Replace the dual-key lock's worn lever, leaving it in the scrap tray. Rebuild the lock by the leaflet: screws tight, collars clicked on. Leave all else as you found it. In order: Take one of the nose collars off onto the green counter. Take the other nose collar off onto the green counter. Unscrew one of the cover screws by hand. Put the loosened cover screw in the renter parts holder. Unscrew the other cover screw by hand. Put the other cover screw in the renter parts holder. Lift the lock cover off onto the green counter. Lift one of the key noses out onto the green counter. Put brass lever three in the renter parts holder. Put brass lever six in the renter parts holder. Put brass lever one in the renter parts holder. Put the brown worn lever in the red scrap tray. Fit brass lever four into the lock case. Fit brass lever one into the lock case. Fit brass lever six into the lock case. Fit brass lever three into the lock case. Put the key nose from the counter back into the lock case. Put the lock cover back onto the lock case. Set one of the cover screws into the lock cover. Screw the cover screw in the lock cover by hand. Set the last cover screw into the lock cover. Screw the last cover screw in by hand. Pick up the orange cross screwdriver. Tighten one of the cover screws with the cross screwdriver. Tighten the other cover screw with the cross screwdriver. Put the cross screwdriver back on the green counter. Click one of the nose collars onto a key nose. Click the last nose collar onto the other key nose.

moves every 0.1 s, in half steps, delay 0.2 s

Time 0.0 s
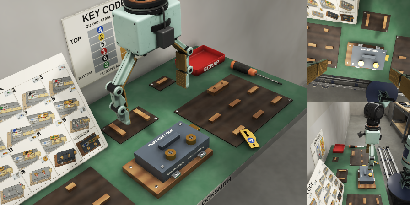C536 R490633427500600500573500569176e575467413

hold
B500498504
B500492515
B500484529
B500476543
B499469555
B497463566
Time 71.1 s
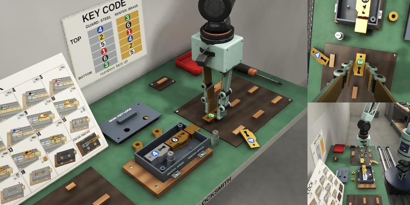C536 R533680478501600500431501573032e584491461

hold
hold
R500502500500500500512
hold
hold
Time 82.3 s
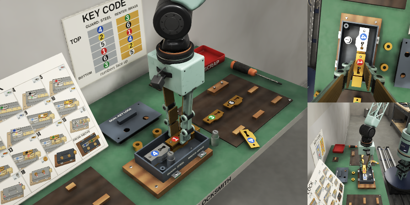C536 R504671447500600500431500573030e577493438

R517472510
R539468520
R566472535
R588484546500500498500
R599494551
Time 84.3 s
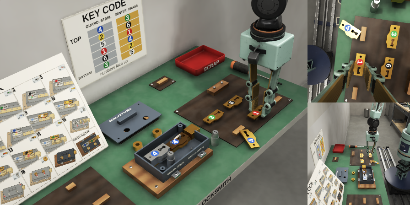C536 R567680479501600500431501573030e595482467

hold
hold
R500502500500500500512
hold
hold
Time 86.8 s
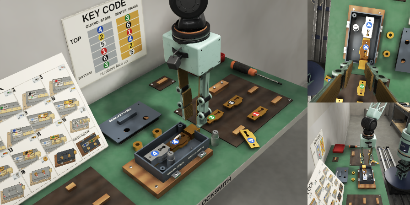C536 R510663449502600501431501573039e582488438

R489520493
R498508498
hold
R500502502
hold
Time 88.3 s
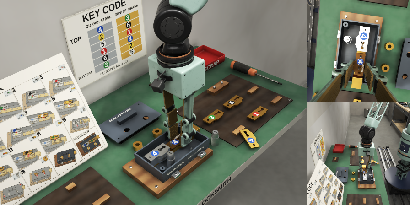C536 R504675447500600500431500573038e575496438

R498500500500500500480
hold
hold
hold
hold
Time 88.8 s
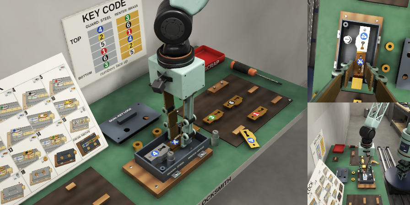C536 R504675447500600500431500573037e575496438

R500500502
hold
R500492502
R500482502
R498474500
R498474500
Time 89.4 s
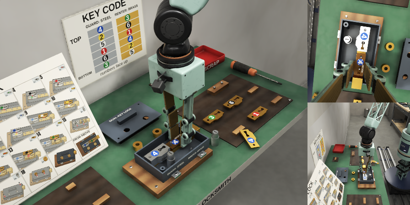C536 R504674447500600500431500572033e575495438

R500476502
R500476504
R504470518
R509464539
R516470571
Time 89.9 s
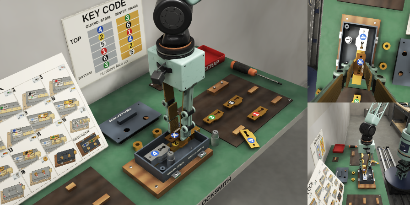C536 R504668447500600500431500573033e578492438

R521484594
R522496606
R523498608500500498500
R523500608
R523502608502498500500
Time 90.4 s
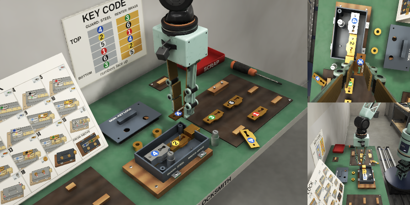C536 R508663466500600499431500573033e583488450

R525500608
R523498608
R522500606504500500500
R522500606
R522500606
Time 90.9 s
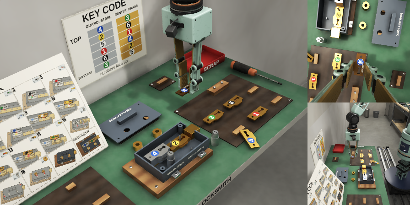C536 R515662497500600498430501572033e588490471

R523498608
R525500608
R523500608504498500500
R523500608
R522500606
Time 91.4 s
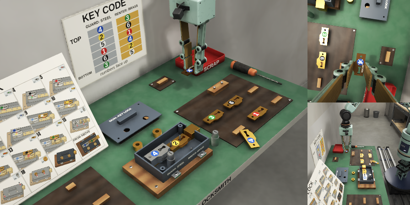C536 R521662525500600499430501572033e593494487

R523500608
R522504606
R522514600
R521526590
R513540563
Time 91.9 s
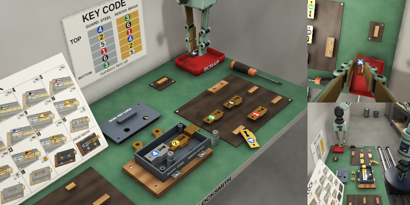C536 R527663554500600499430501571033e597501503

R506546536
R501534512
R500516502
hold
hold
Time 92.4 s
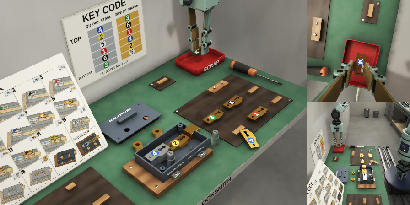C536 R530672566501600500430501571033e596508510

hold
R500518500
R500536500
R500550500
R500544500
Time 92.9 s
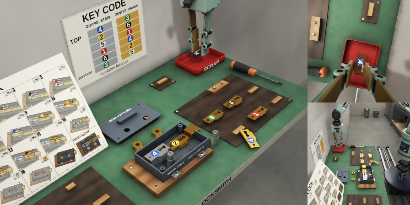C536 R530673565500600500430500571033e596508510

R500530500
R500514500
hold
hold
hold
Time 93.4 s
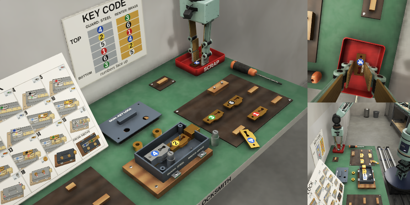C536 R530683566500600500430500571033e593514512

R500500500500498500510
R500502500500498500509
hold
R500500500
R500496500
R500470500
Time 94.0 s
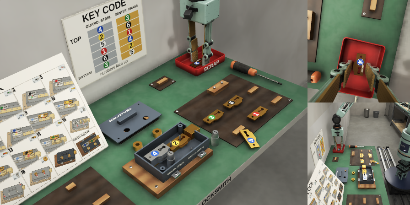C536 R530683566500600500429500571043e593514512

R502444496
R506434479500496500500
R509446459500488500503
R518468427498480498500
R523482401498472498500
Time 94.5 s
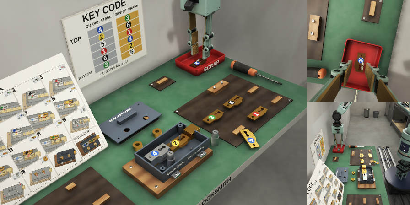C536 R531672563500600501428499569042e597504507

R525494388500470498500
R527496384500468498500
R527498386498468498500
R527500388496468498500
R527500386496468496500
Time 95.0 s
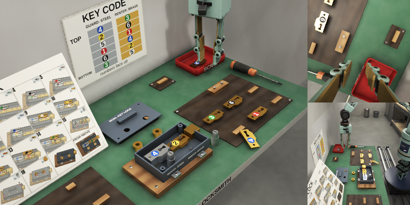C536 R537668536499600502412498548045e599491491

R527500386496468496500
R525502386496470496500
R527500386496470498500
R527500386498468498500
R527500388498468498500
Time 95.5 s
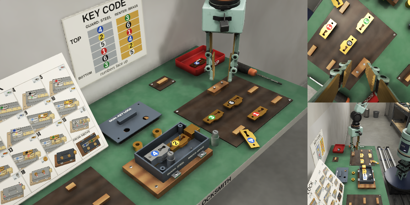C536 R543668510499600502403499524045e599484479

R527502386496468496500
R527500386496470496500
R527500388496470498500
R525504388496468500500
R524514393501468506500
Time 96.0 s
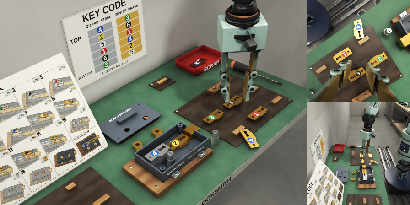C536 R551668477499600502400500493045e598476457

R521524407506472513500
R513524442506484513500
R505518475501494510500
R501512494496498504500
hold
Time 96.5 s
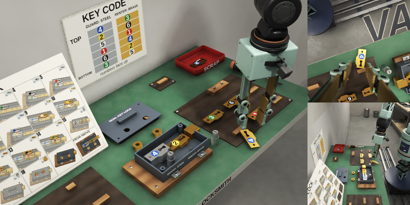C536 R556672455491599506405493471045e596475444

hold
R504504498
R502502498500500500500
hold
hold
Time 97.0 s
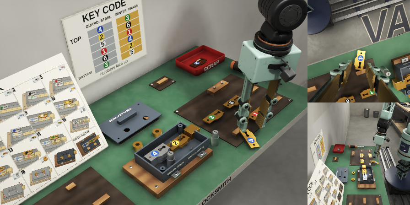C536 R556673454489599504405491470045e596475445

hold
hold
hold
Re510502497
R500498500e516504496
Re522504495
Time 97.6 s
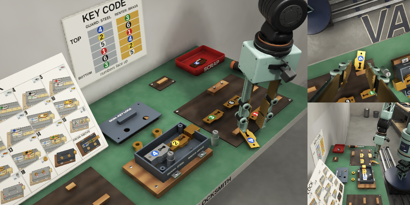C536 R556673454489599504405491470045e596476444

Re524504495
Re528508495
Re532510494
Re536512494
Re537514492
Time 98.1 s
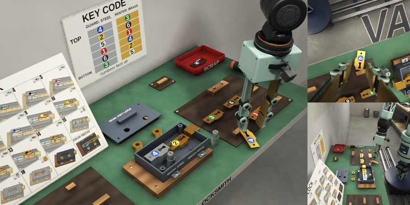C536 R556673454489599504405491470045e603477443

Re537514492
Re538516494
Re538516494
Re538518494
Re538518494
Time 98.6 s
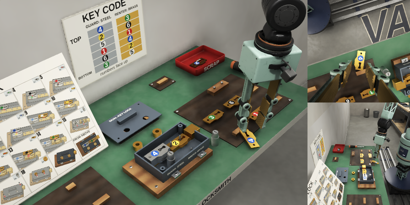C536 R556673454489599504405490470045e613481441

Re538520494
Re536520494
Re532518494
R500502500e526516495
Re520514496
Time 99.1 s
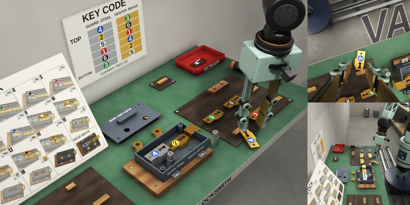C536 R556673454489599504405491470045e622486439

hold
Re510508499
hold
hold
hold
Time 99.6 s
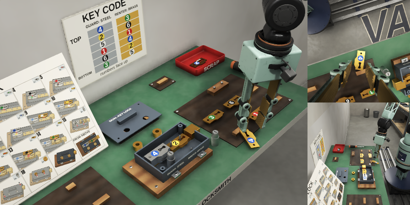C536 R556673454489599504405491470045e626488438

hold
hold
R502512498503500506500
R502520496505498509500
R502526496506498513500
R501522494506498513500
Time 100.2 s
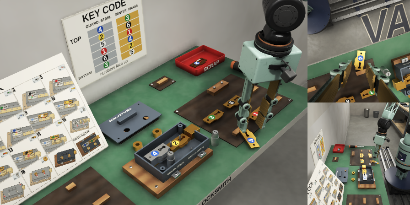C536 R556675454487599505405489470045e625489438

R501514494
hold
R500500500
hold
R500502500
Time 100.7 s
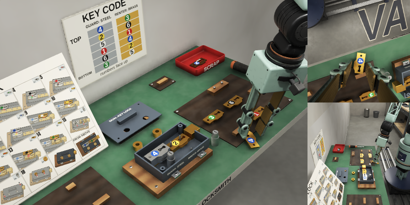C536 R556678453479598508407483468045e624490437

R498512500
R496522500
R494520501
R498510500
R500504500
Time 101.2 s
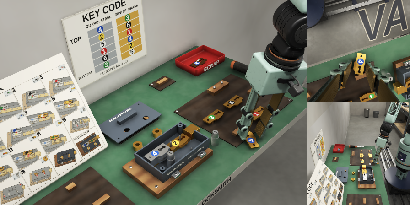C536 R556681453480598508407483468045e620492438

hold
hold
R500502500498500500473
hold
hold
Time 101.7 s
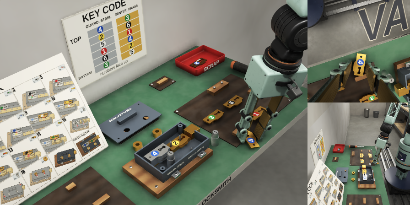C536 R555682453480598508407483468045e620492438

hold
hold
hold
R500496500
R500488500
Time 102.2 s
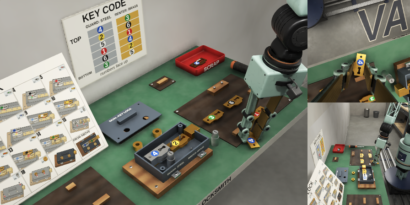C536 R555682453480598507407483469033e620492438

R500486500
R500492500
hold
hold
R500494500
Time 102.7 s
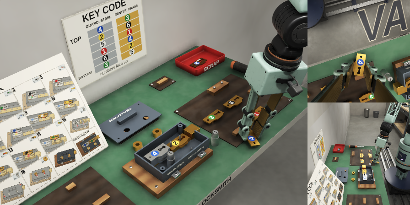C536 R556680453480598507407483469033e622491438

R500482500e502482500
R500464500e500466500
R498452500e502454498
R500446500e508452497
R500450500e506454497
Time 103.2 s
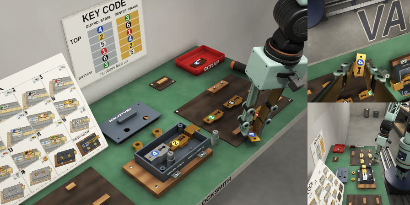C536 R556675453480598507407483469033e623487438

R500454500e502456500
R500466500e492462501
R500480500e486472502
hold
hold
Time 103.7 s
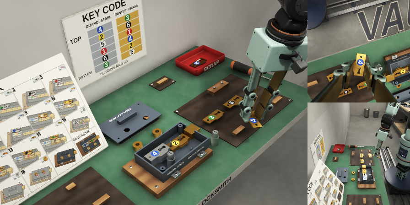C536 R556663453480598507407483469033e623475438

hold
hold
R498498500
R482498498498510498500
R459496495496526496500
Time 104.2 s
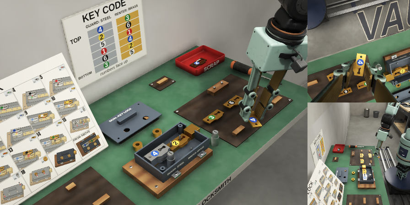C536 R555663453480598507407483469033e622474438

R430498490493542495500
R412500488493554493500
R400500487491560493500
R398500486491562495500
R400500487490564497500
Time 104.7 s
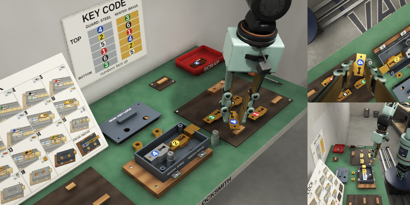C536 R537663451490599508401489508033e611481435

R400502487490564497500
R400504487490562497500
R404510487492558497500
R426520490494544499500
R451530494494530503500
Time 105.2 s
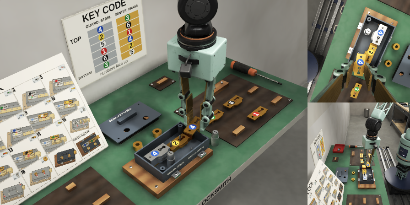C536 R513663447500600503418498558033e596491435

R477524497496516504500
R494512501
hold
hold
hold
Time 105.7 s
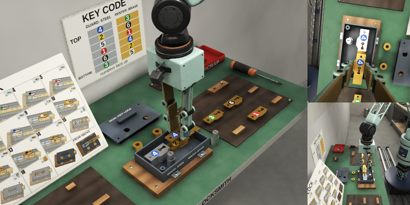C536 R504668446500600500431500573033e587500436

R500500500
R500502500
R500508500
R500516500
R500522500
R500522500
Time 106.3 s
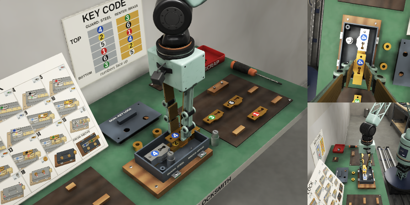C536 R504670446500600500431500572033e586501437

R500520500
R500518500
R500512498
R500504500
R500500500
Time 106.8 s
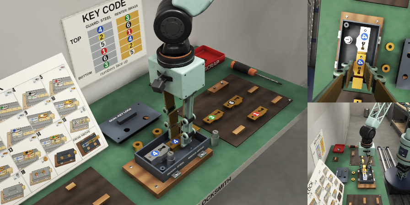C536 R504675446500600500431500573033e583503437

hold
R500500500500500500510
R500500500500500500506
hold
hold
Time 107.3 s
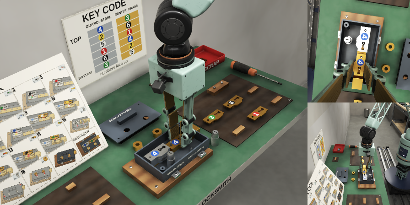C536 R504675446500600500431500572041e583503437

hold
hold
R500496500
R500476500
R502452502
R515442508
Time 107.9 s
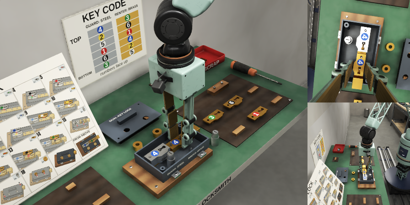C536 R504673446500600500431500572039e584502437

R532450518500500500504
R560466531
R583480543
R597492551
R599498551
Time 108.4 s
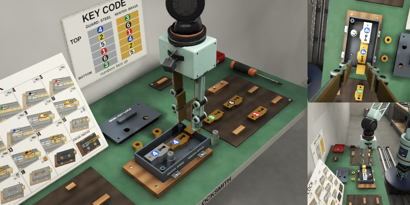C536 R516662452499600500431499572043e597491440

R599500551
R597500551
R597500551
R597500551
R599502551
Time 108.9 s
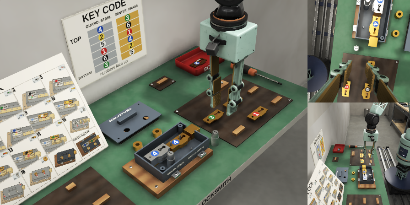C536 R541662466498600500431499572043e611482448

R594508549
R583530543
R566550535
R541562521
R519560512
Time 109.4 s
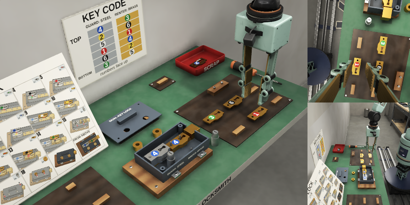C536 R564667477498600499431499572043e618479457

R506542503
R502520500
hold
R498500500
hold
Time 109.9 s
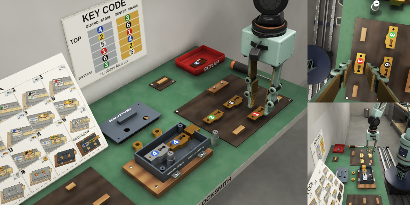C536 R567676479500600500431500572043e612484460

hold
R500514502
R500524502
R500524502
R502512500
